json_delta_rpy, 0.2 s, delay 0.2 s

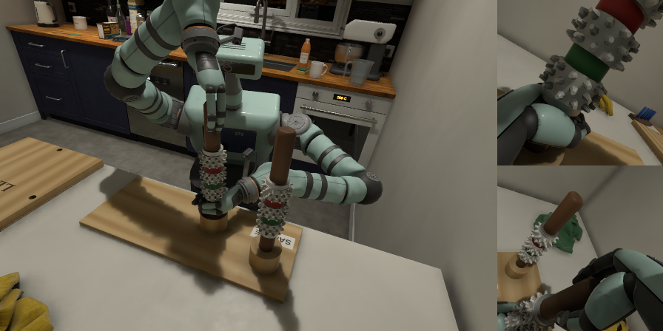R 576 18 1161, -3 1 -100, 93 35 -3, 35, tips 13 15 104, 18 64 105, 3 63 105. L 567 -28 956, 0 -99 -16, -100 0 0, 0, tips 19 -52 89, 19 -33 64, 5 -27 62. Base. Camera 1020 102 1360, -84 -2 -54, -8 99 8

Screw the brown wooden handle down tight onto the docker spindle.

{"right": {"position": {"x": 0.2, "y": 0.4, "z": 0.6}, "rotation": {"roll": 0.8, "pitch": -0.4, "yaw": 21.6}, "grip": 0.45}}
